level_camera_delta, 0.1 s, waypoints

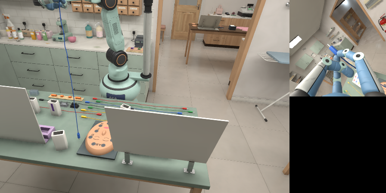R -315 65 756, 66 -4 -75, -15 97 -18, 14, tips 0 28 102, 7 3 143, -8 2 143. Base. Camera 755, 2 54 84, 100 -4 0

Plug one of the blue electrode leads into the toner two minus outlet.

R490506523499499499486t500500500i492500496m509499496 B500500500
